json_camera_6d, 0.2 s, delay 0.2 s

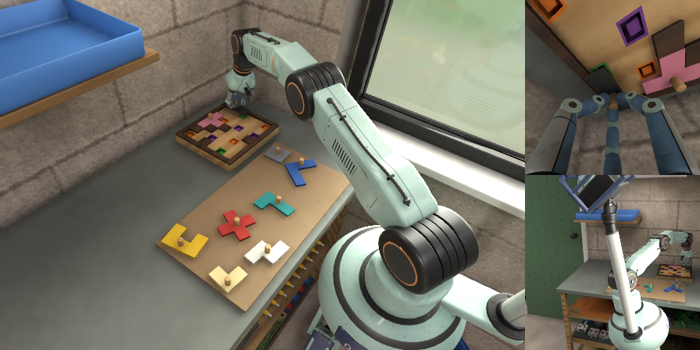R -89 -248 1212, -19 49 85, -97 -21 -9, 9, tips 0 -12 146, 12 7 146, -10 6 145. Base. Camera 737, 7 -72 -69
{"arm": {"position": [-0.089, -0.248, 1.212], "rotation": [-0.133, 0.844, -0.519, -0.973, -0.210, -0.093], "gripper": 0.009, "thumb": [0.000, -0.012, 0.146], "index": [0.012, 0.007, 0.146], "middle": [-0.010, 0.006, 0.145]}, "base": [0.000, 0.000, 0.000]}

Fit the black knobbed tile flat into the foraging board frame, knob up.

{"arm": {"position": [-0.090, -0.247, 1.214], "rotation": [-0.134, 0.845, -0.517, -0.973, -0.212, -0.093], "gripper": 0.000, "thumb": [0.001, 0.003, 0.138], "index": [-0.006, -0.007, 0.133], "middle": [0.007, -0.004, 0.135]}, "base": [0.000, 0.000, 0.000]}
